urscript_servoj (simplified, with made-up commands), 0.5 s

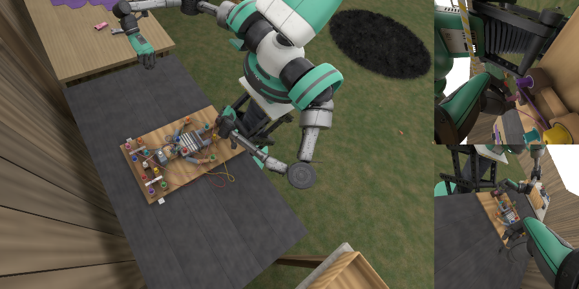R joints 75 72 -60 86 122 -95 -99, 454 -345 224, 19 8 -98, -39 92 0, 11, tips 22 31 124, 21 63 126, 5 50 120, -9 33 67, -20 34 60. L joints 57 46 -84 121 109 -59 -131, 233 -38 64, 8 -70 -71, 99 12 0, 2, tips 20 -33 126, 21 -58 126, 5 -43 115, -9 -33 67, -20 -34 60. Torso joints 281. Base. Camera 671 409 928, -34 -33 -88, -83 55 12
right: servoj([1.3077, 1.2525, -1.0498, 1.5026, 2.1259, -1.6616, -1.7349])
right: rq_move(226)
right: set_thumb([0.022, 0.031, 0.124])
right: set_index([0.021, 0.063, 0.126])
right: set_middle([0.005, 0.050, 0.120])
right: set_ring([-0.009, 0.033, 0.067])
right: set_little([-0.020, 0.034, 0.060])
left: servoj([0.9981, 0.7985, -1.4595, 2.1135, 1.9010, -1.0254, -2.2890])
left: rq_move(249)
left: set_thumb([0.020, -0.033, 0.126])
left: set_index([0.021, -0.058, 0.126])
left: set_middle([0.005, -0.043, 0.115])
left: set_ring([-0.009, -0.033, 0.067])
left: set_little([-0.020, -0.034, 0.060])
set_torso([0.281])
set_base([0.000, 0.000, 0.0000])

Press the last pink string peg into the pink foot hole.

right: servoj([1.3086, 1.2517, -1.0497, 1.5026, 2.1254, -1.6620, -1.7336])
right: rq_move(225)
right: set_little([-0.019, 0.034, 0.060])
left: servoj([0.9945, 0.8052, -1.4609, 2.1142, 1.8991, -1.0269, -2.2948])
left: rq_move(254)
left: set_thumb([0.022, -0.041, 0.123])
left: set_index([0.020, -0.050, 0.123])
left: set_middle([0.005, -0.046, 0.117])
left: set_ring([-0.009, -0.033, 0.068])
left: set_little([-0.019, -0.035, 0.060])
set_base([0.000, 0.000, 0.0001])
